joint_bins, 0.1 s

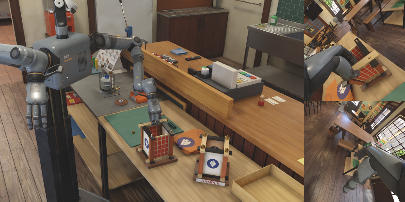R joints 74 133 -68 114 -94 71 -124, 417 -503 554, 0 -1 -100, 64 -77 0, 96, tips 17 -13 122, 29 106 123, 6 107 125, -18 107 121. L joints 32 77 -71 119 37 -27 35, 492 206 208, 1 -1 -100, -78 62 -1, 19, tips 16 -28 124, 25 -64 124, 6 -64 125, -14 -43 57. Torso joints 891. Base. Camera 1273 -1203 1149, -44 78 -45, 87 50 2

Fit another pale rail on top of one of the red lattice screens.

128 128 128 128 128 128 128 255 128 128 128 128 128 128 128 128 128 128 128 128 128 127 128 127 127 128 129 11 128 128 128 128 128 128 128 128 128 128 128 128 128 128 128 128
